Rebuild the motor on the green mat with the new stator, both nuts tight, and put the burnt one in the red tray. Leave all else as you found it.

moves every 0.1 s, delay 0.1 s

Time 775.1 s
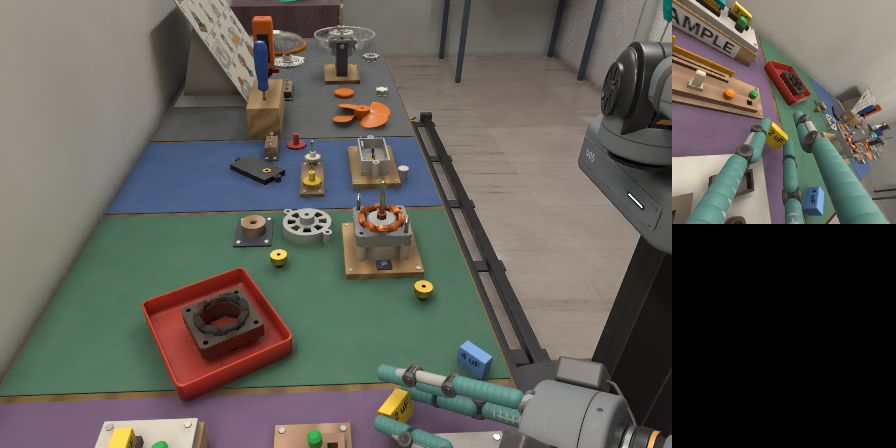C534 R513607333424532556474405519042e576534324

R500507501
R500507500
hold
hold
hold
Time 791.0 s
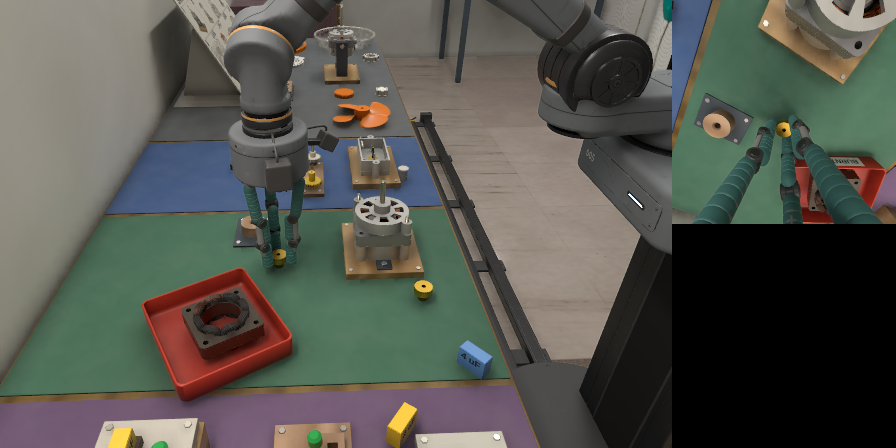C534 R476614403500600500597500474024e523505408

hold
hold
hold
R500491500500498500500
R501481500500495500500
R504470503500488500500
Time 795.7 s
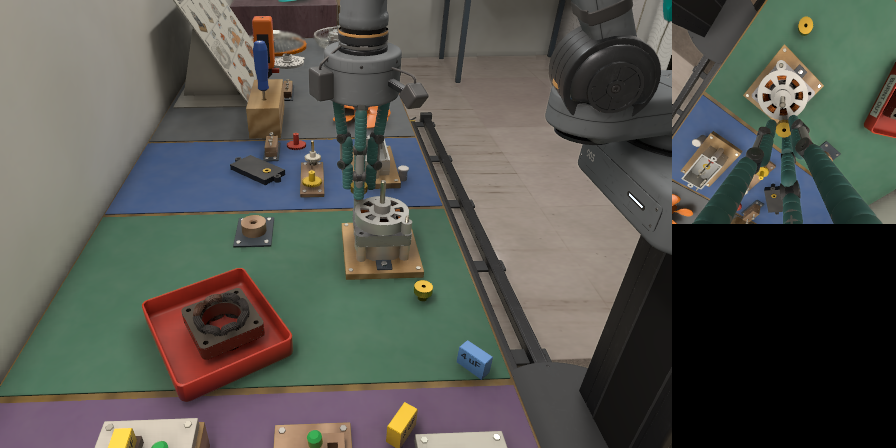C534 R506594419500600500485500401024e552484413

R500502501500557500500
R500502501500557500500
R500502501500556500500
R500502501500557500500
R500502501500557500500
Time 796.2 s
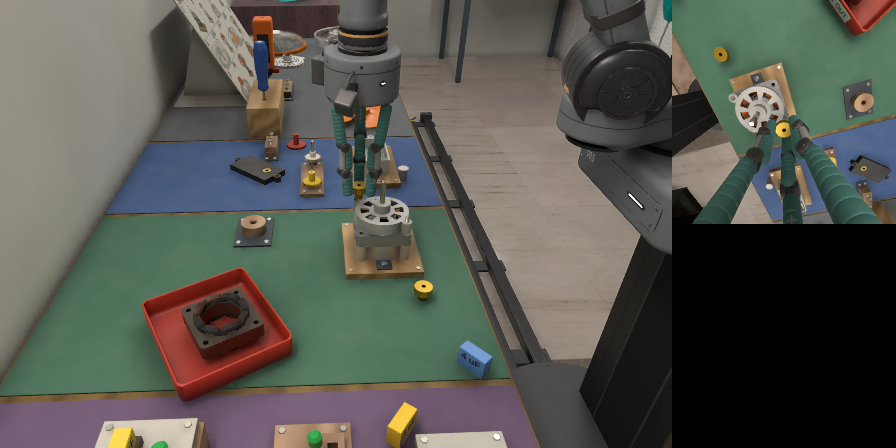C534 R506594419500600500412500453024e552485410

R500502501500556500500
R500502501500556500500
R500502501500556500500
R500502501500557500500
R500502501500557501500
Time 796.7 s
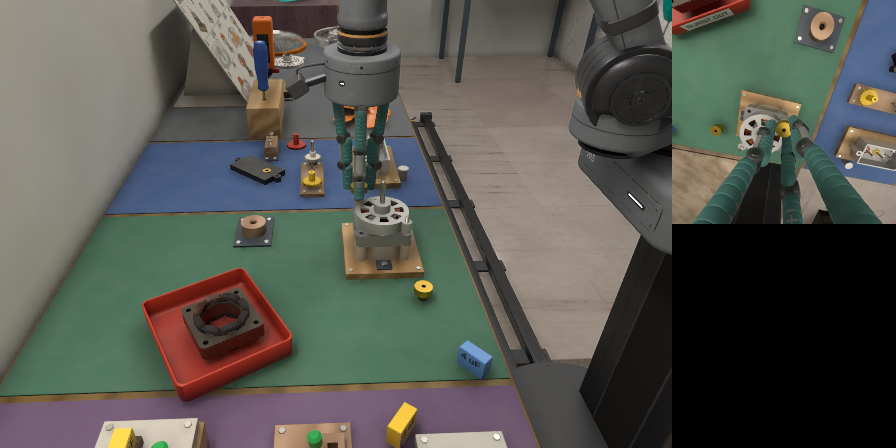C534 R506594419500600500415500553024e552486408

R500502501500556501500
R500502501500556500500
R500502501500555500500
R500501501500552500500e502506494
R500501501500534500500
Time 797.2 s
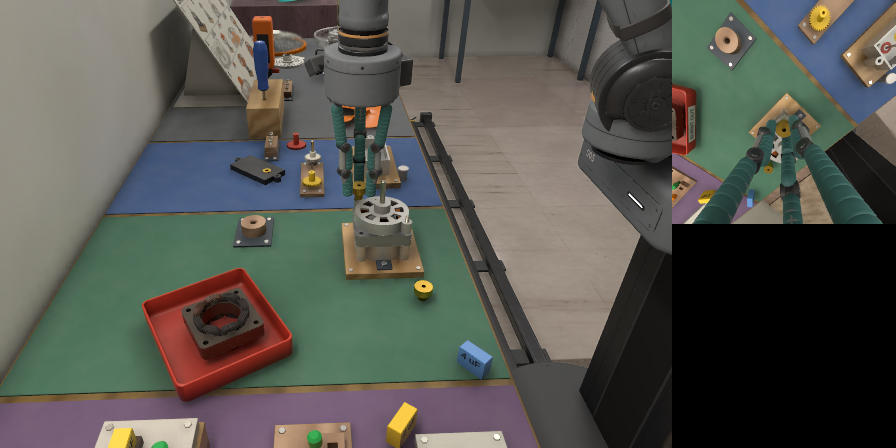C534 R506595419500600500513500599024e553487406

R500501501500514500500
hold
hold
R500501500500499500510
R500501500500494500509
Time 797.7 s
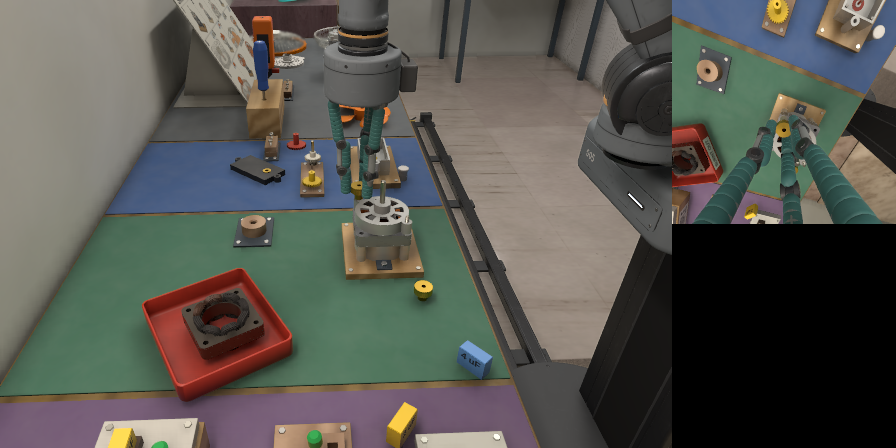C534 R506595419500600500542500591024e553488405

R500500500500476500500
R500500500500456500500
R500500500500447500500
R500500500500445500500
R500500500500445500500
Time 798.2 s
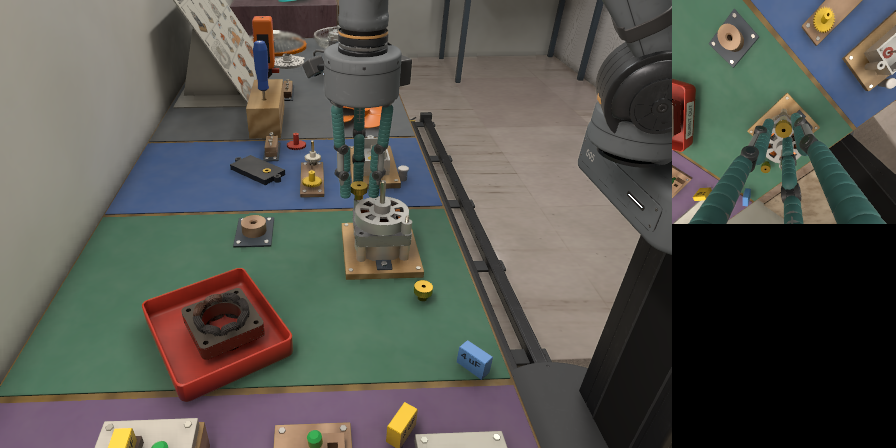C534 R506595419500600500498500600033e553488405

R500500500500445500500
R500500500500446500500
R500500500500446500500
R500500500500445500500
R500500500500445500500
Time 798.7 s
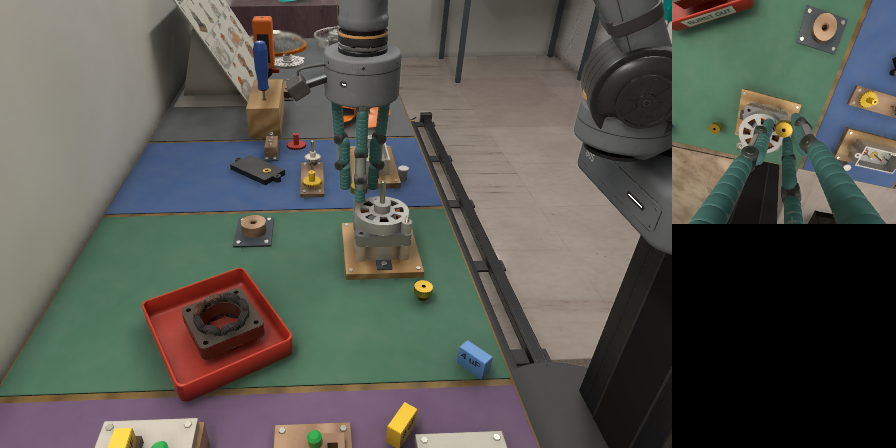C534 R506595419500600500409500541033e552486407

R500500500500446500500
R500500500500446500500
R500500500500445500500
R500500500500445500500e499500502
R500500500500446500500
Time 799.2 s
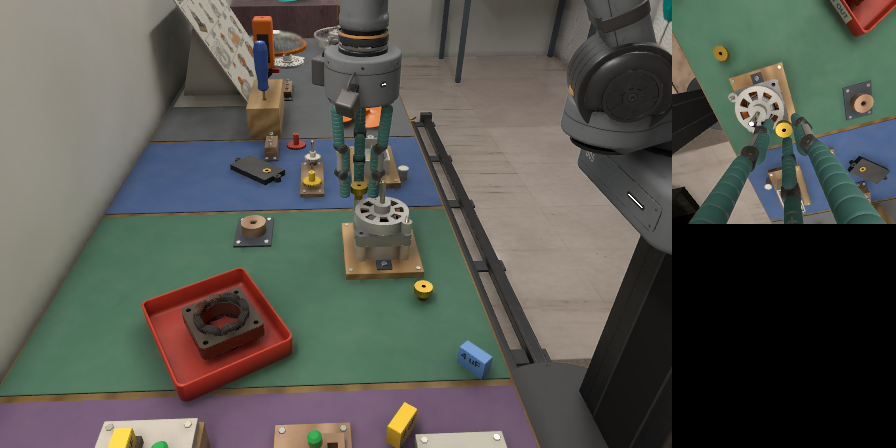C534 R506595419500600500418500443033e552485410

R500500500500446500500
R500500501500445499500
R500500501500445499500
R500500500500445500500
R500500500500445500500
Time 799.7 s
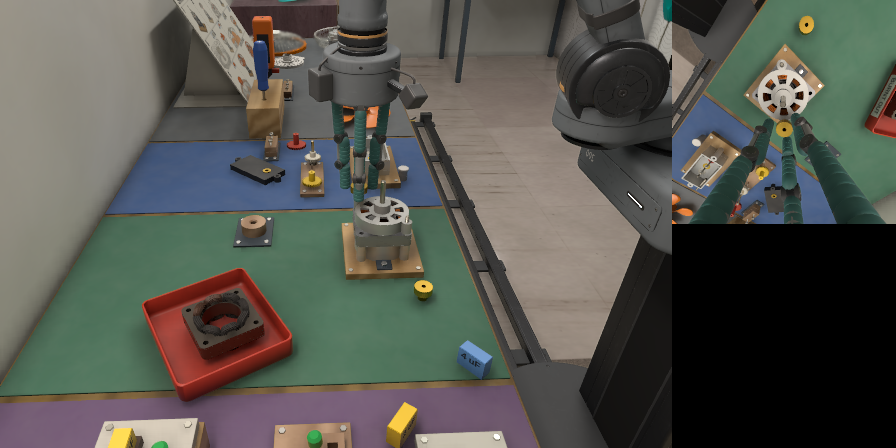C534 R506595419500600500495500400033e552484412

R500500500500446500500
R500501500500446500500
R500500500500445500500
R500500500500446500500
R500500500500446500500
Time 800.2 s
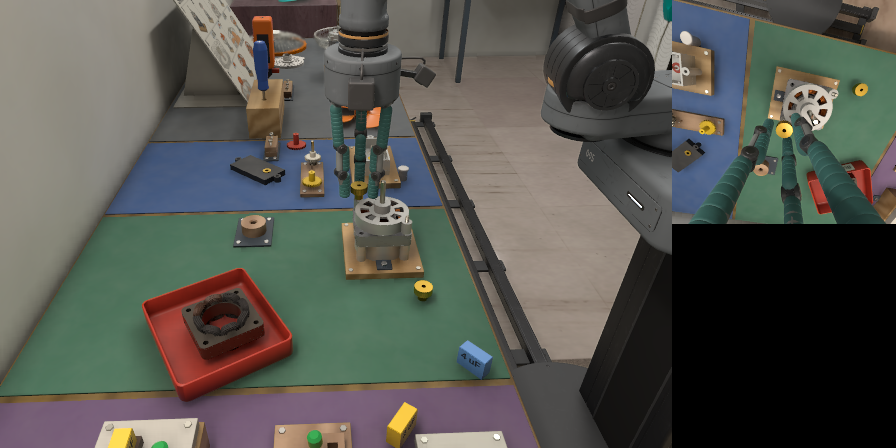C534 R506595419500600500583500445033e552483415

R500500500500446500500
R501500500500445499500
R501500500500445499500
R500500500500445500500
R499500500500449500486e500500503
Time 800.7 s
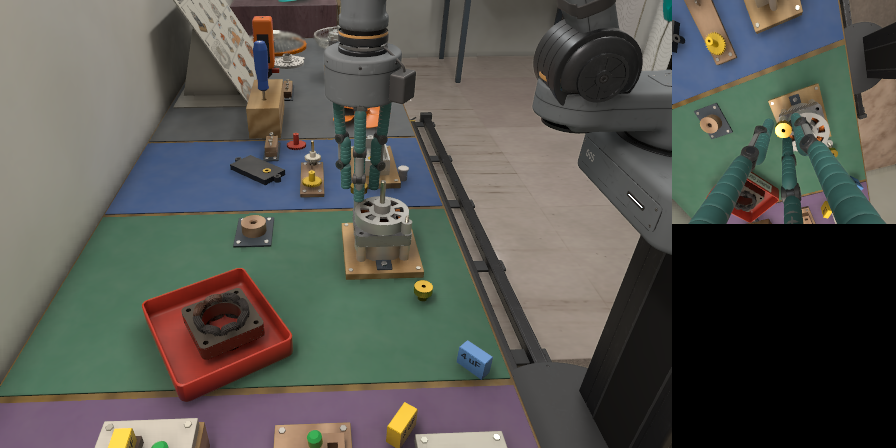C534 R506595419500600500586500552033e552483420

R500500500500467500500
R500500499500491500500
R500500500500521500500
R500500500500544500500
R500500500500554500500
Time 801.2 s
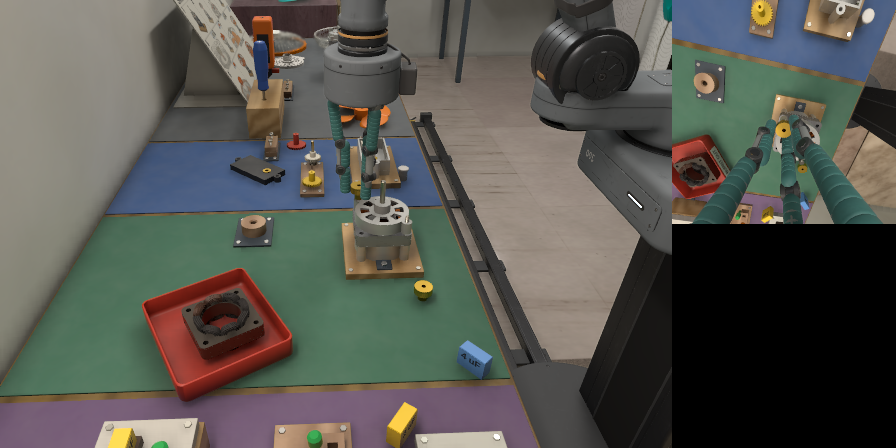C534 R506595419500600500555500583025e552483420

R500500500500556500500
R500500500500555500500
R500500500500555500500
R500500500500556500500
R500500500500556501500
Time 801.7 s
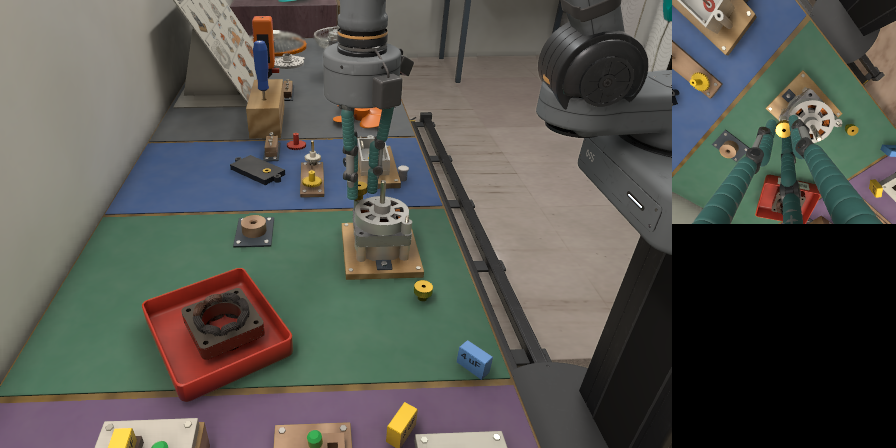C534 R506595419500600500599500488024e551483417

R500500500500555501500
R500500500499555500500
R500500500499556500500
R500500500500556500500
R500500500500556500500
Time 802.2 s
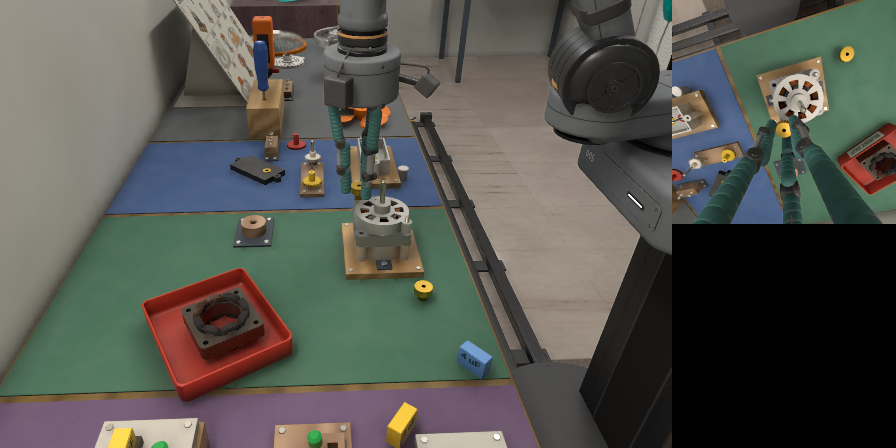C534 R506595419500600500540500408024e552484413

R500500500500556500500
R500500500500556500500
R500500500500555501500
R500500500500555500500
R500500500500555500500
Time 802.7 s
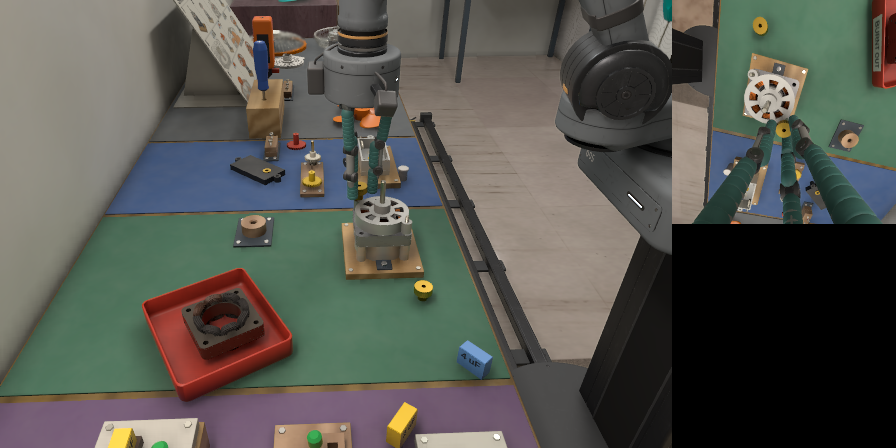C534 R506595419500600500440500420024e552485410

R500500500500556500500
R500500500500556500500
R500500500500556501500
R500500500500555501500
R500500500500555500500
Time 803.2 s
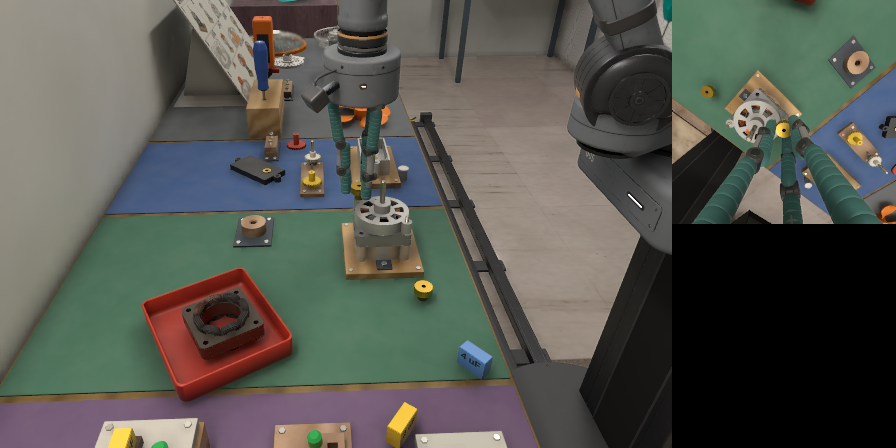C534 R506595419500600500401500511024e552486408

R500500500500555500500
R500500500500556500500
R500500500500556500500
R500500500500556500500
R500500500500553500500
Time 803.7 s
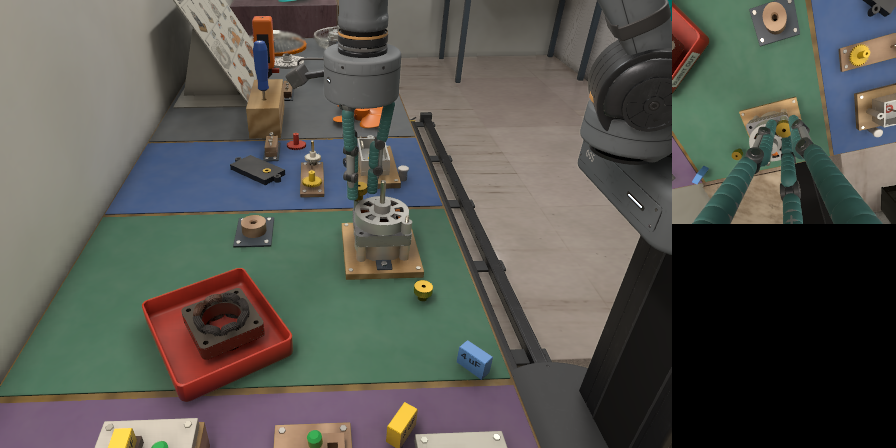C534 R506595419500600500459500591024e553487406

R500500500500537500500
R500500500500520500500
R500500500500513500500
R500500500500512500500
R500500500500512500500
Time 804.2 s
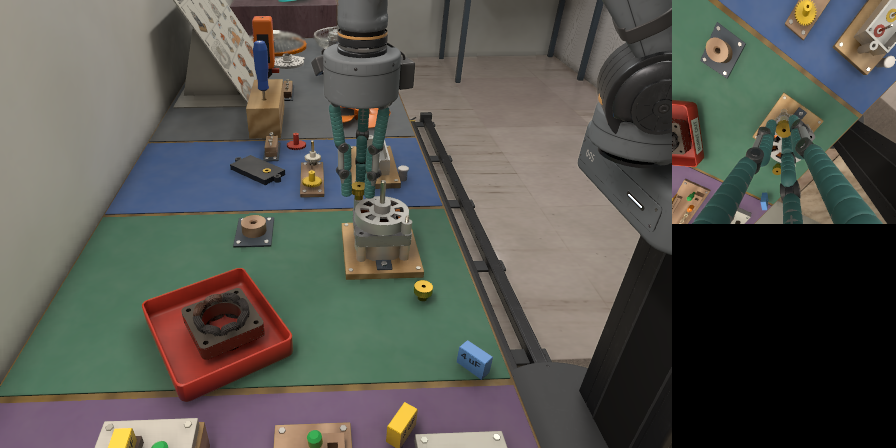C534 R506595419500600500519500598024e553488405

R500500500500511500500
R500500500500511500500
R499500500500512500500e503505495
R499500499500512500500e506514490
R500500500500508501500e509514491
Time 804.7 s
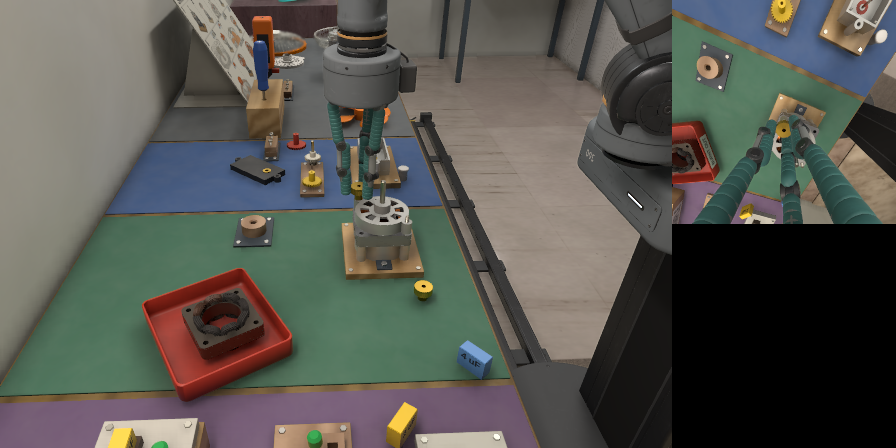C534 R506595419501600500541500591024e553489404

R500500500500504501500
hold
hold
R500500500500499500510
R500500500500494500509
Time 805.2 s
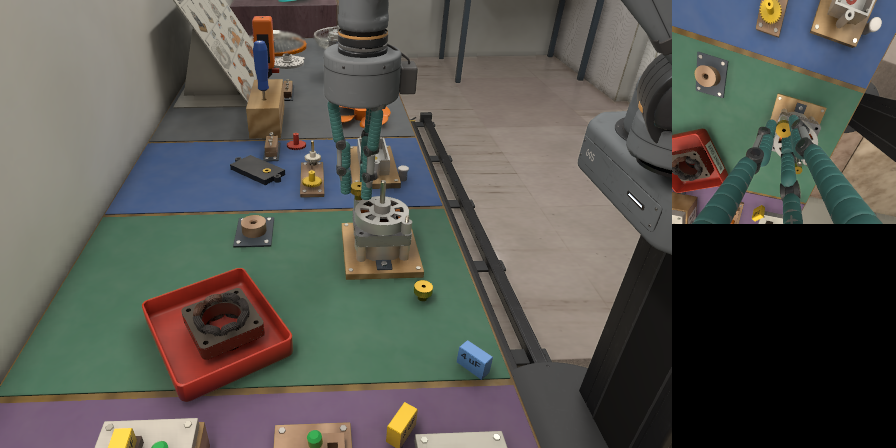C534 R506595419500600500548500588024e555493402

R500500500500475500500
R500500500500456500500
R500500500500447500500
R500500500500444500500
R500500500500444500500
